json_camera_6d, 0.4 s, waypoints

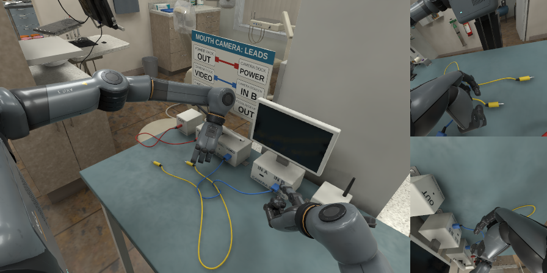R 190 148 601, -7 -49 87, -34 83 44, 10, tips 16 28 123, 25 66 125, 6 44 75, -13 40 66. L -26 75 821, -26 72 64, 16 -62 77, 9, tips 17 -28 108, 26 -65 109, 6 -44 75, -13 -40 67. Base. Camera 586, 3 -81 -59
{"right": {"position": [0.190, 0.148, 0.601], "rotation": [0.938, 0.268, 0.222, -0.341, 0.829, 0.443], "gripper": 0.010, "thumb": [0.016, 0.028, 0.123], "index": [0.025, 0.066, 0.125], "middle": [0.006, 0.044, 0.075], "ring": [-0.013, 0.040, 0.066]}, "left": {"position": [-0.026, 0.075, 0.821], "rotation": [-0.954, -0.296, -0.047, 0.156, -0.625, 0.765], "gripper": 0.009, "thumb": [0.017, -0.028, 0.108], "index": [0.026, -0.065, 0.109], "middle": [0.006, -0.044, 0.075], "ring": [-0.013, -0.040, 0.067]}, "base": [0.000, 0.000, 0.000]}

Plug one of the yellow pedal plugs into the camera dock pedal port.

{"right": {"position": [0.190, 0.148, 0.601], "rotation": [0.938, 0.267, 0.222, -0.342, 0.829, 0.444], "gripper": 0.010, "thumb": [0.016, 0.028, 0.123], "index": [0.025, 0.065, 0.125], "middle": [0.006, 0.044, 0.075], "ring": [-0.013, 0.040, 0.067]}, "left": {"position": [-0.046, 0.096, 0.846], "rotation": [-0.947, -0.317, -0.040, 0.175, -0.618, 0.767], "gripper": 0.010, "thumb": [0.017, -0.028, 0.108], "index": [0.025, -0.065, 0.109], "middle": [0.006, -0.043, 0.075], "ring": [-0.013, -0.040, 0.067]}, "base": [0.000, 0.000, 0.000]}
